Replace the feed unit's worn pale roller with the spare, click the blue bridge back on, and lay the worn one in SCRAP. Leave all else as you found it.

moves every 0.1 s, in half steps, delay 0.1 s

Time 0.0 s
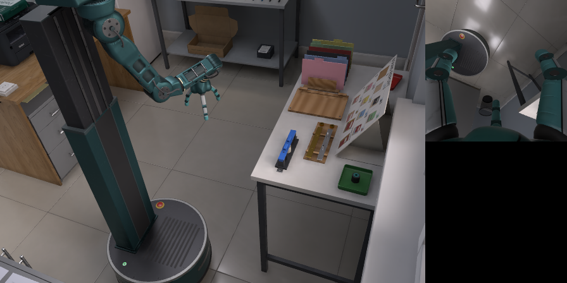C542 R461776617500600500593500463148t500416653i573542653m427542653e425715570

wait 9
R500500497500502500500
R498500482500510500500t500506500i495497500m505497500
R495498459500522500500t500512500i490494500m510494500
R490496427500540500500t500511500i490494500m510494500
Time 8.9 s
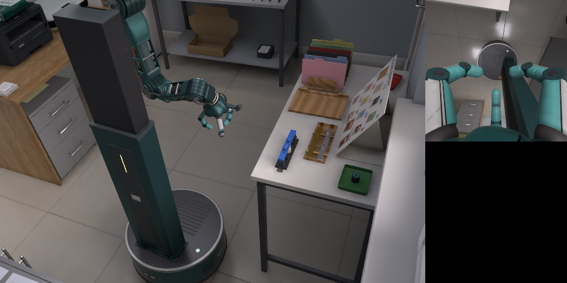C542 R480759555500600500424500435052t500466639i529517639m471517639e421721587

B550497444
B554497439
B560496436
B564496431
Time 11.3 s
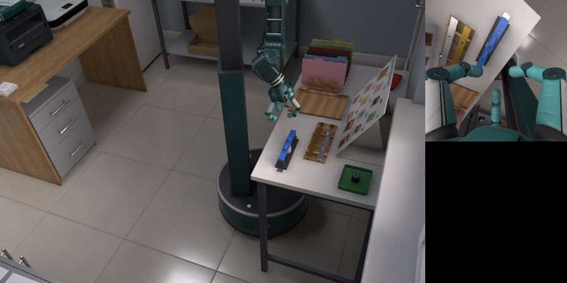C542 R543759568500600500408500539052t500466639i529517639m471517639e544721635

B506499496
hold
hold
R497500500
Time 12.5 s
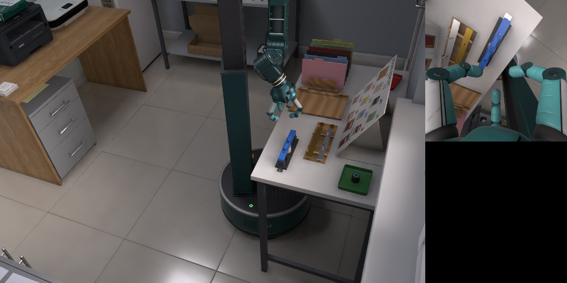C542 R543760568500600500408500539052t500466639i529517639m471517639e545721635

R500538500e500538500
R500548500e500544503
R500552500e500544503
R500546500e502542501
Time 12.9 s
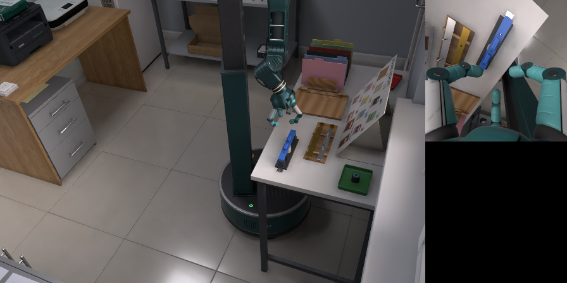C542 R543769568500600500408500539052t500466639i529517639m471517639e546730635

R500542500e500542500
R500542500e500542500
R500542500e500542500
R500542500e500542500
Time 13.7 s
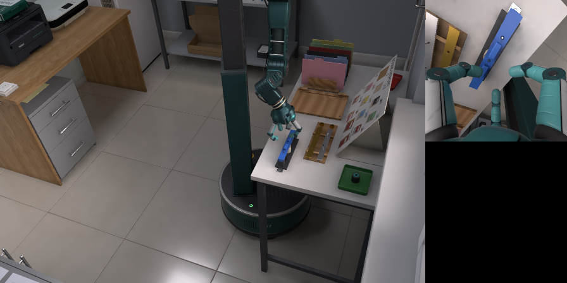C542 R543787568500600500408500539052t500466639i529517639m471517639e546748635

R500512500
hold
hold
hold
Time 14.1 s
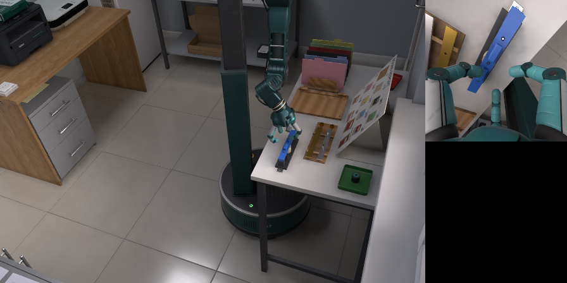C542 R543788568500600500408500539052t500466639i529517639m471517639e545750635

hold
R511506505
R519514511500502500500
R519528511
R515538510500502500500
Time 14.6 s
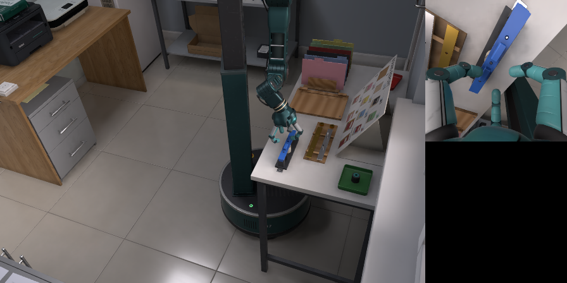C542 R546790569500600500408500540052t500466639i529517639m471517639e547751638

R508534506
R502524501
R500512497
hold
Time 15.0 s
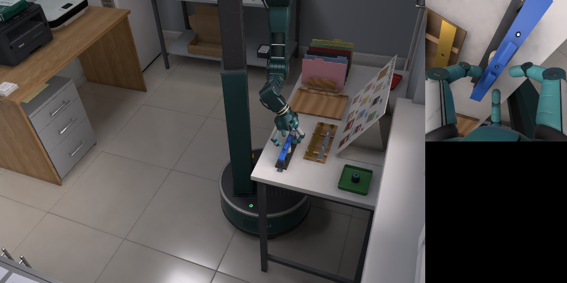C542 R547797570500600500409500540052t500466639i529517639m471517639e547751640

hold
hold
Rt500506498i496498497m504498497
hold
hold
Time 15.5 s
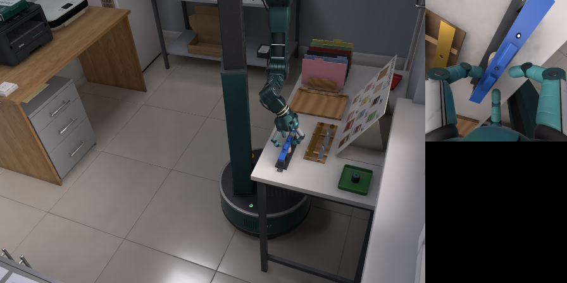C542 R547797570500600500409500540045t500469638i527515637m473515637e547751640

Rt500498500i497498499m503498499
R499500502t500497501i495497500m505497500
hold
Ri496498500m504498500
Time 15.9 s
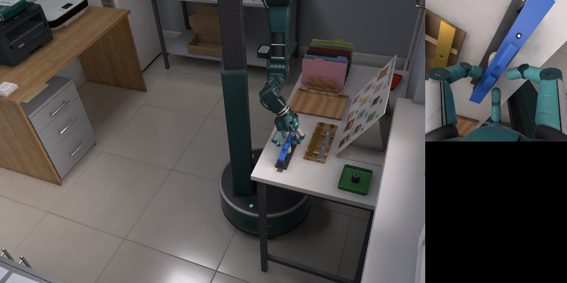C542 R547797570500600500409500540040t500466639i522513637m478513637e547751640

Ri496497500m504497500
Ri496497500m504497500
Ri496497500m504497500
Ri496497500m505497500
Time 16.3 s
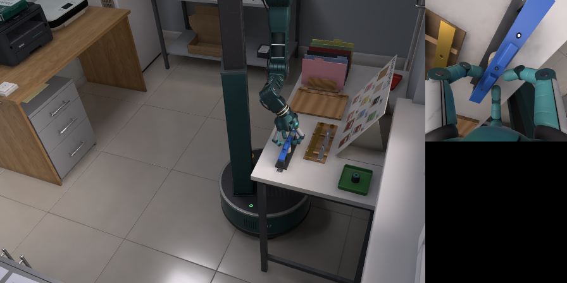C542 R547797570500600500409500540033t500466639i518510637m482510637e547751640

Ri496497500m505497500
Ri495497500m505497500
Ri495497500m505497500
Ri495497500m505497500
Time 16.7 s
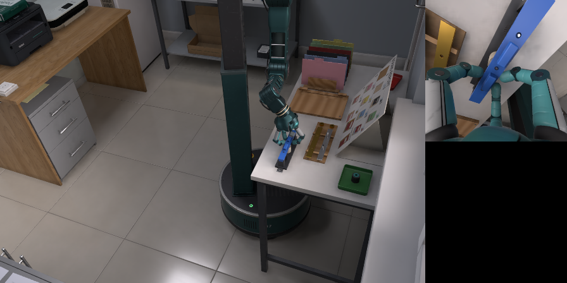C542 R547797570500600500409500540024t500466639i512507637m488507637e547751640

Ri495497500m505497500
Ri495497499m500500499
Ri495497499
Rt500501499i498499498m502499498
Rt500507497i492495493m510494494
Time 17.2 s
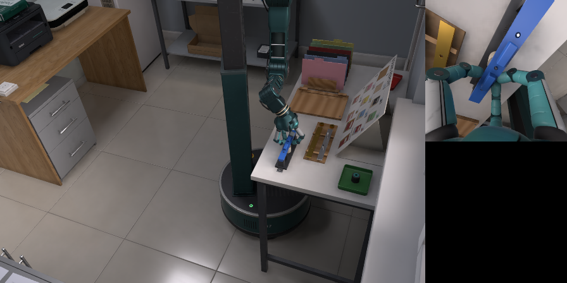C542 R547797570500600500409500540020t500466639i508505638m490506637e547751640

Rt500513493i486492486m516491487
Rt500517491i482489482m518490484
Ri483490484m516491486
Rt500515492
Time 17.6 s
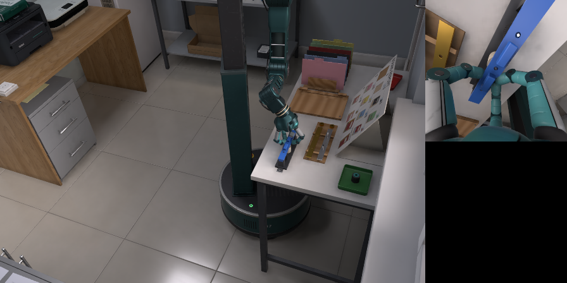C542 R547797570500600500409500541014t500469637i506504635m494504635e547751640

Ri484490485
Rm516491486
hold
R503496500
R503494500
R503490500
R503486500
R503482500
R502480501
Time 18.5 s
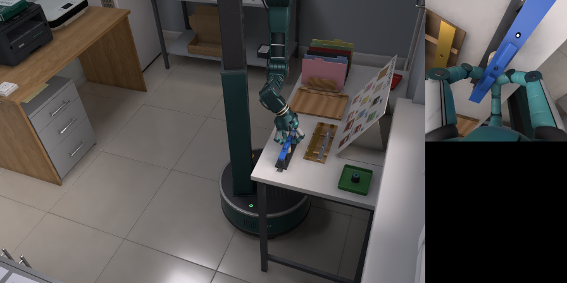C542 R547795570500600500409500540014t500469638i506504636m494504635e547751640

R500484500m516491485
R500484500
R500480503
R500476503
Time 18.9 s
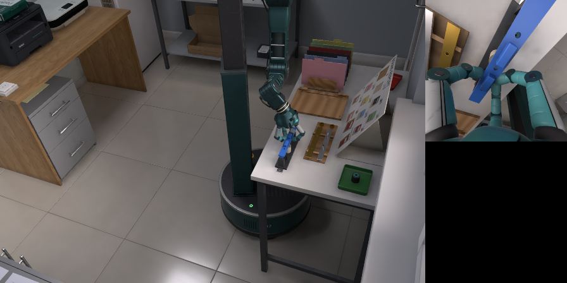C542 R547791570500600500409500540014t500469638i506504635m494504635e547751639

R500480500
hold
hold
R500500500
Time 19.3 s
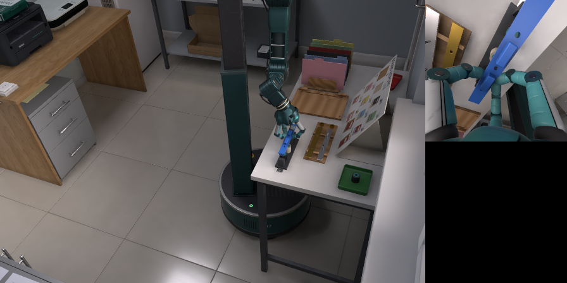C542 R547789570500600500409500540014t500469638i506504635m494504635e547751638

hold
R500500507
R501504520
R500510544
R502514570
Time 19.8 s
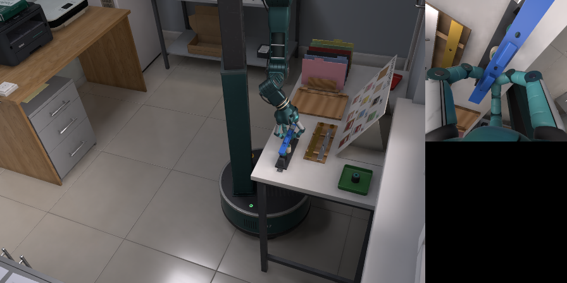C542 R547789573500600500409500540014t500469638i506504635m494504635e548751642

R503518593
R504522606
R504526606
R503530593
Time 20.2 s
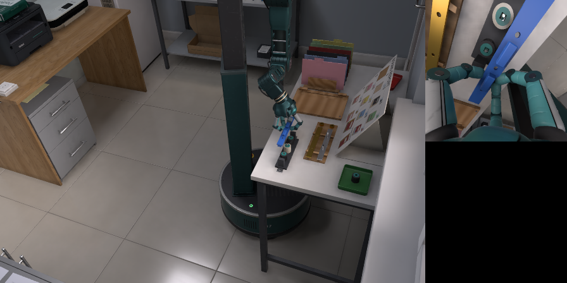C542 R548794592500600499409501540014t500469638i506504635m494504635e556749663

R503538571
R502546546
R500546524
R499540509
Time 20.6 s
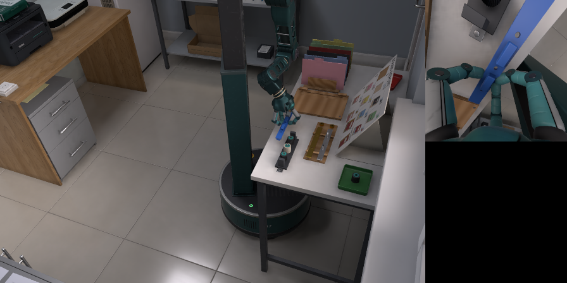C542 R548802606500600500409501540014t500469638i506504635m494504635e563745671

R499530502
R500518500
R500508500
hold
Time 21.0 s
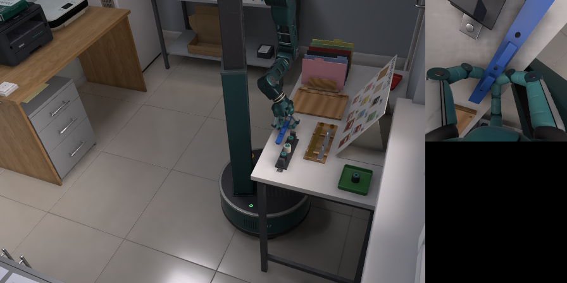C542 R548808606500600500409500540014t500469638i506504635m494504635e563745671

hold
hold
Rt500508496i491495493m509495493
Rt500500499i499500500m501500500
Rt500500501i501500500m499500500
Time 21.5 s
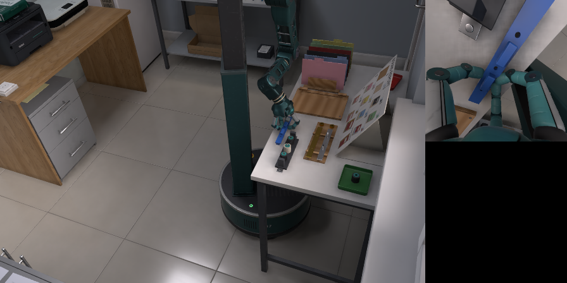C542 R548808606500600500409500540015t500468638i506504636m494504635e563745671

Rt500499503i501501500m499501500
Rt500500503i501501499m499501499
Rt500498505i502501499m498501499
Rt500493511i512507499m488507500
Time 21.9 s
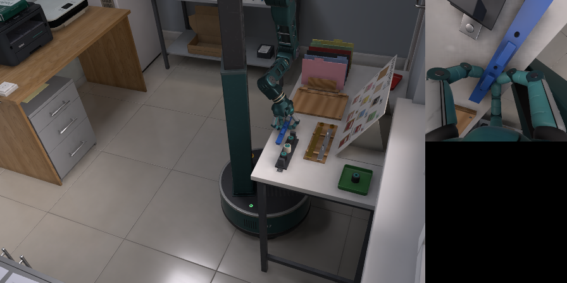C542 R548807606500600499409501540018t500467640i508505636m492505635e563745671

Rt500482513i524514500m476514501
Rt500481512i528516504m471517505
Rt500480509i515508505m485509505
R503516500503502502500t500480506i503502504m497502504
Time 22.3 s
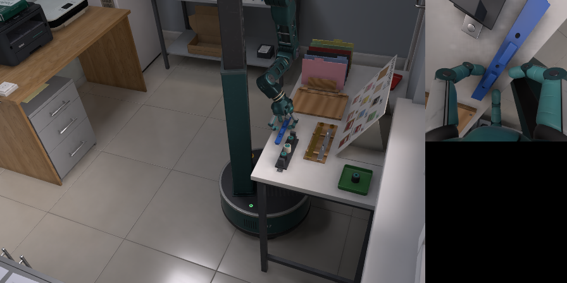C542 R548805606502600499408502540058t500467647i534520639m465520639e564745671

Rt500480505
Rt500481504m503498501
Rt500482503
Rt500482503
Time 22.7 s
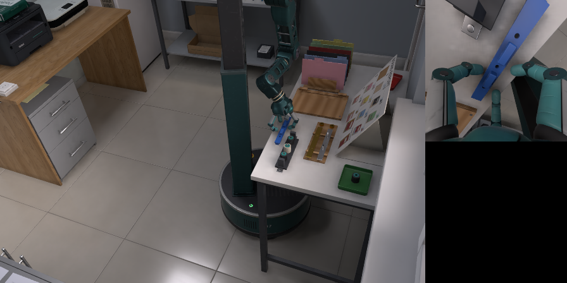C542 R548806606502600499409502541056t500464646i532518641m469518641e564745671

Rt500483503
R504510501
R504502501
R503486502t500488504
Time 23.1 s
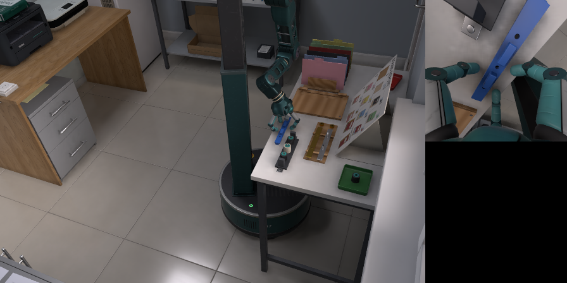C542 R548805606502600499409502541062t500454647i532518641m469518641e563745671

R503464502t500493504
R502446497t500501503
R500438490t500506503
R498446469t500507502
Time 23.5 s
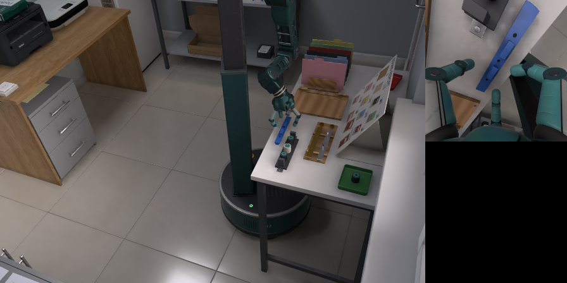C542 R548796605500600500409500541065t500450651i532518641m469518641e562746671

R497462439t500506501
R498480410t500505498
R498492386t500505496
R498500376t500505495
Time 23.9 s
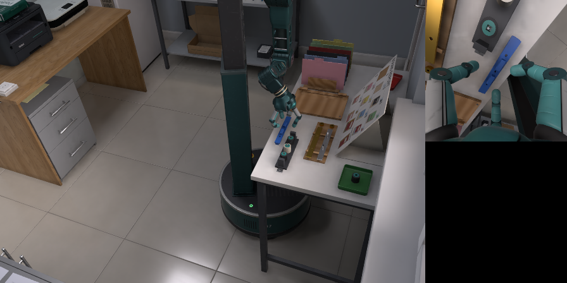C542 R548790588500600500409500541060t500458650i532518641m469518641e552750655

R498502376t500504494
R498512396t500503495
R500526421t500502496
R499538453
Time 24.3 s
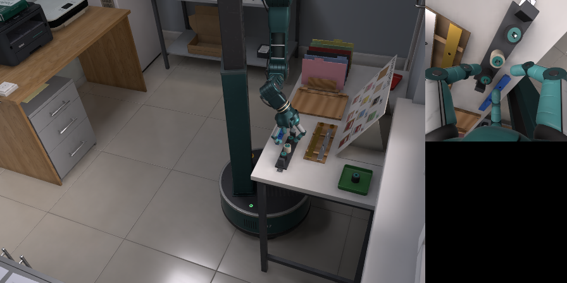C542 R548793566500600501409500541057t500462644i532518641m469518641e546751635

R499542480t500502498
R500536497
R499524502t500501499
R499512502
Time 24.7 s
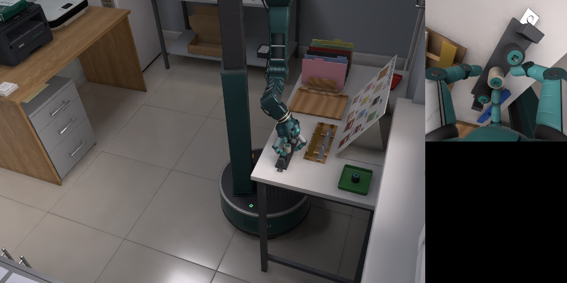C542 R547800563500600500409500541056t500464642i532518641m469518641e546750634

hold
hold
hold
Rt500505495i495497496m504498495
hold
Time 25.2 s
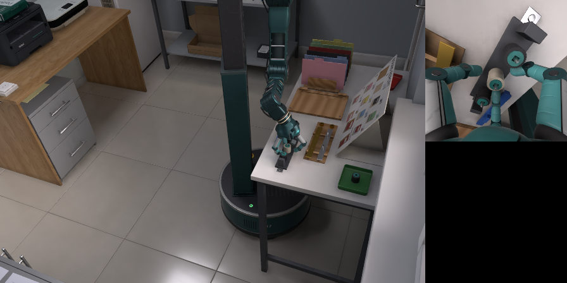C542 R547801563500600500409500541053t500465640i530518640m470517640e546750634

Rm504498496
Ri497498499m503498499
Ri496498499m505497500
Rt500502500i495497499
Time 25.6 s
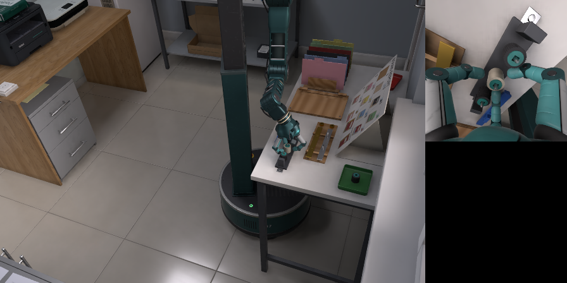C542 R547801563500600500409500541043t500469636i525515637m475514637e546750634

Ri495497500m505497500
Rt500503500i496497500m505497500
Rt500505500i496498500m505497500
Rt500505500i495497500m505497500
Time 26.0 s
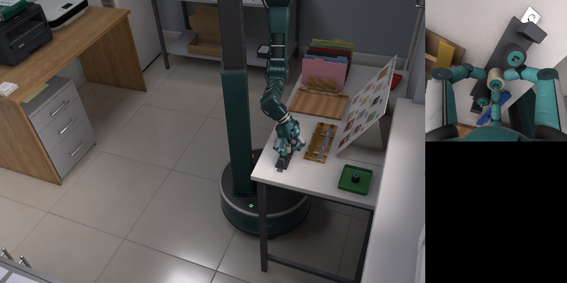C542 R547801563500600500409500541032t500473637i520511637m481511637e546750634

Rt500505500m505497500
Rt500504500i500500499m500500499
Rt500501500i500500499
Rt500502498i495497497m506497496
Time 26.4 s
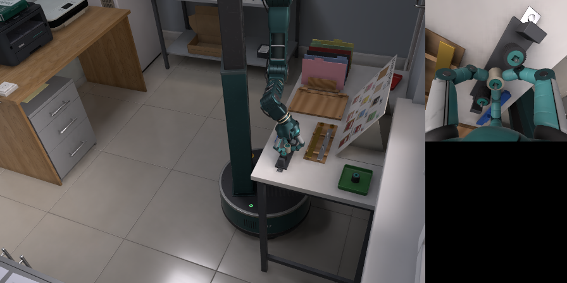C542 R547801563500600500409500541028t500477637i519511637m482511637e546750634

Rt500504497i490494495m510494495
Rt500507496i488493493m513493493
R500496500
R501490498t500506496m511494493
